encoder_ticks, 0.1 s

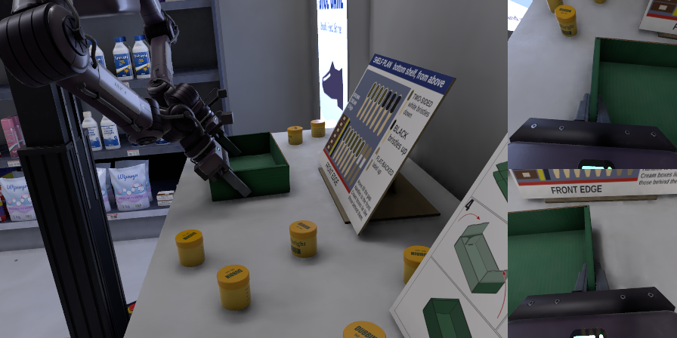R joints 7 46 -82 104 38 -46 51, 337 -150 21, 61 3 -79, 7 -100 1, 10. L joints 11 42 -92 102 52 -53 51, 319 140 21, 62 5 -79, 7 -100 -1, 9. Torso joints 868. Base. Camera 353 -1036 389, 1 94 -34, 100 -4 -8
2124,2577,1112,3229,2476,1525,2627,10,2169,2522,1000,3210,2638,1451,2627,9,868,0,0,2048

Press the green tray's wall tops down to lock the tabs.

2123,2572,1100,3225,2513,1542,2602,41,2169,2517,986,3205,2675,1468,2603,41,867,0,0,2048
